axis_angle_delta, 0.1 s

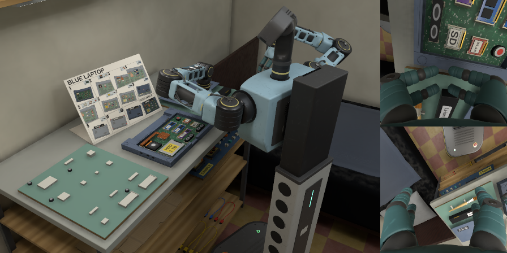R 300 -292 1043, 0 0 -100, 20 98 0, 112, tips 19 -66 131, 19 66 131, -19 66 131, -19 -66 131. L 454 -5 867, 0 0 -100, 87 50 0, 14, tips 19 15 109, 19 -15 109, -19 -15 109, -19 15 109. Base. Camera -658 1014 1740, 65 -55 -53, -65 -76 0

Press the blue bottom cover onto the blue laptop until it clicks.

right position: 0.0 -0.1 -0.1; ring: 0.0 0.0 0.0
left position: 0.0 -0.1 0.0; rotation: 0.89 0.46 0.03 0.1; thumb: 0.0 0.0 0.0; index: 0.0 0.0 0.0; middle: 0.0 0.1 0.0; ring: 0.0 0.0 0.0
base: 2.4 -5.3 4.0
